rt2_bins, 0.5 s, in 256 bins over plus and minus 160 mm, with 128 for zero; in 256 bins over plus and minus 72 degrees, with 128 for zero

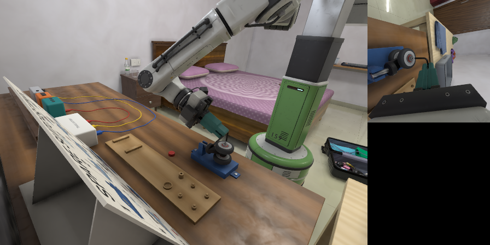R 741 167 132, -32 85 -42, -14 40 91, 3. Camera 1093 461 370, -54 -72 -44, -82 57 7

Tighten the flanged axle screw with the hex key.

0 128 127 123 128 127 128 255
